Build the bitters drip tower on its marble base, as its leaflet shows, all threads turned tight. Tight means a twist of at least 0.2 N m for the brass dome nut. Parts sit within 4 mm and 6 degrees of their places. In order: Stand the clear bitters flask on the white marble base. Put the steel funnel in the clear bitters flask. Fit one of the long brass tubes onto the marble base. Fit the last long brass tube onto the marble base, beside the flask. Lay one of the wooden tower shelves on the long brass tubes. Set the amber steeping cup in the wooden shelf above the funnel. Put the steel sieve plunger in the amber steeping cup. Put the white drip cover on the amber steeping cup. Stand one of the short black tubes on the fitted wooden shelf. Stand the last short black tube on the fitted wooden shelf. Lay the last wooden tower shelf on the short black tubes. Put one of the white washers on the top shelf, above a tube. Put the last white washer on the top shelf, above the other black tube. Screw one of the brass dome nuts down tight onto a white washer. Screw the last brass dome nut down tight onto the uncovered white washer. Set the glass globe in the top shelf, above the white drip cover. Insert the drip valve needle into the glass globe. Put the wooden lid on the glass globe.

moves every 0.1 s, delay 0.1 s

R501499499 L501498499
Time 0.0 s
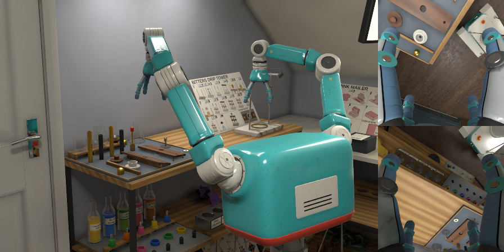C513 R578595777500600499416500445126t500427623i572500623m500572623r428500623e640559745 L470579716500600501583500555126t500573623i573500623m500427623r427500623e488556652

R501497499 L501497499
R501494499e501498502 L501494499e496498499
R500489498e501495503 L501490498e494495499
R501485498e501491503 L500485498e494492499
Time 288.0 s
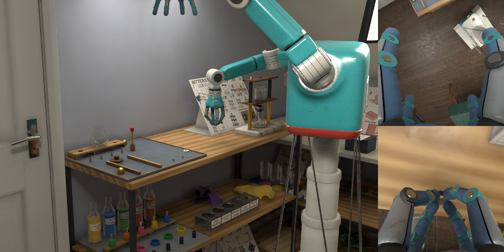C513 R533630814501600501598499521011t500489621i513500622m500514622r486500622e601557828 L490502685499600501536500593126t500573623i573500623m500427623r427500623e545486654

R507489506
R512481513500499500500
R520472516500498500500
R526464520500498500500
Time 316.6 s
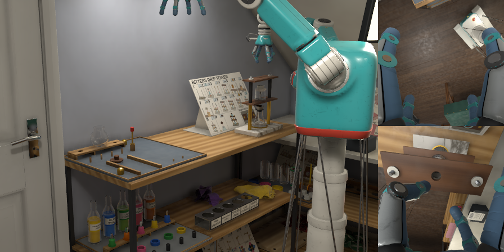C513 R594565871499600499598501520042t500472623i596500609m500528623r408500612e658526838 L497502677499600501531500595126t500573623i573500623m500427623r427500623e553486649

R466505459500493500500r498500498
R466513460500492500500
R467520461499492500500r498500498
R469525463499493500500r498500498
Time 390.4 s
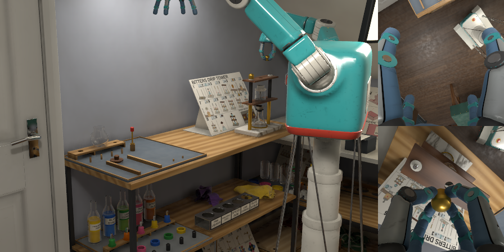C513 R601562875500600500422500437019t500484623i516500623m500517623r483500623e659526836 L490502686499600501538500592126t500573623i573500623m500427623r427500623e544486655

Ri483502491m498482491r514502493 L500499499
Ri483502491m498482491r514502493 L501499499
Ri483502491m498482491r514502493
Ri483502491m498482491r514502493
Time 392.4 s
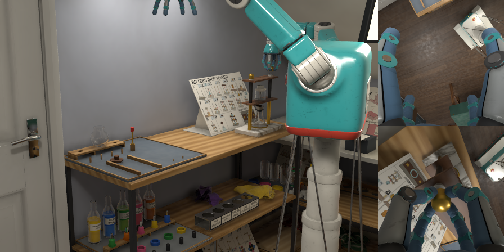C513 R609577887500600500455500410019t500484623i516500623m500517623r483500623e660529836 L490502685499600501537500593126t500573623i573500623m500427623r427500623e544486654

Ri484503492m498482491r514503493
R500500500i484503492m498482490r514503493
R499501501i484503492m498482490r514503493
R499501501i484503492m498482490r514503493
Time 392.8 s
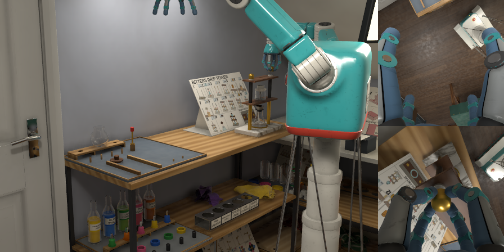C513 R609577887500600500455500411019t500484623i516500623m500517623r483500623e660529836 L490502685499600501537500593126t500573623i573500623m500427623r427500623e544486654

R499501501i484503492m498482491r514503493
R499502500i484503492m498482491r514503493
R500503500i484503492m498482491r514503493
R501504499i484503492m498482491r514503493
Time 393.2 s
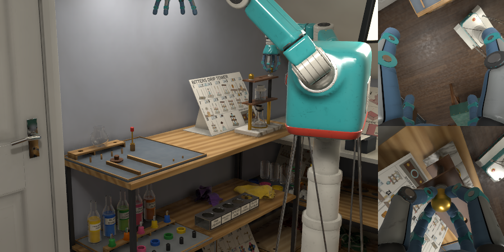C513 R608578888500600500455500411019t500484623i516500623m500517623r483500623e659530837 L490502685499600501537500593126t500573623i573500623m500427623r427500623e544486654

R501504499i484503492m497482491r514503493
R501504500i484503492m497482490r514503493
R501504500i485503492m497482490r514503493
R502502499i485503492m497482490r514503493
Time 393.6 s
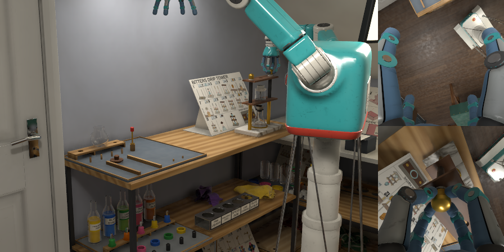C513 R608581888500600500455500410019t500484623i516500623m500517623r483500623e659531837 L490502685499600501537500593126t500573623i573500623m500427623r427500623e544486654

R502498499i485503493m497482491r514503494
Ri485503493m497482491r514503494
Ri485503493m497482491r514503493
Ri485503493m497482491r514503493
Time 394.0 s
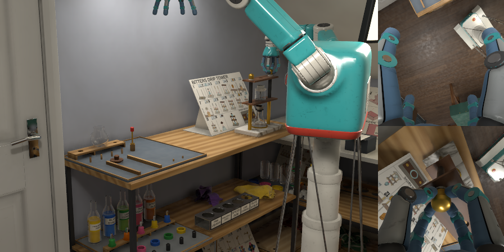C513 R608580888500600500455500411019t500484623i516500623m500517623r483500623e659531837 L490502685499600501537500593126t500573623i573500623m500427623r427500623e544486654

Ri485503493m497482491r514503493
Ri485503493m497482491r514503493
R502498499500511499500t499514493i484504492m497480489r515504493
R502498499500532499500t499514492i483504491m497479488r516504492
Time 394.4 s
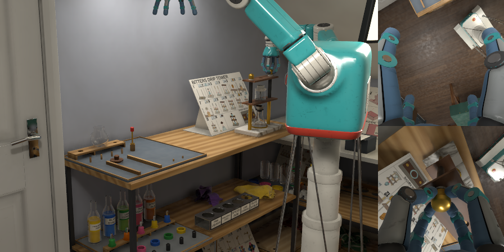C513 R608580888500600500454500411019t500484623i516500623m500517623r483500623e659531837 L490502685499600501537500593126t500573623i573500623m500427623r427500623e544486654

R502499500500548500500i483504491m497480489r516504492
R502498500500553500500t499514492i483504491m497481489r516504492
R502498500500553500500i483504491m497480489r516504492
R502498500500553500500i483504491m497480489r516504492
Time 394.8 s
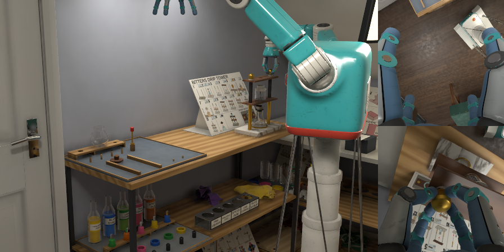C513 R608581888501600499408501461019t500484623i516500623m500517623r483500623e659531837 L490502685499600501537500593126t500573623i573500623m500427623r427500623e544486654

R502499500500553500500t500507497i491502497m498490496r508502497
R502499500500554500500t500500501i499500500m500499500r500500501
R502499500500542500500t500498500i501500500m500501500r498500500
R502499500500520500500t500497500i502500500m500502500r497500500
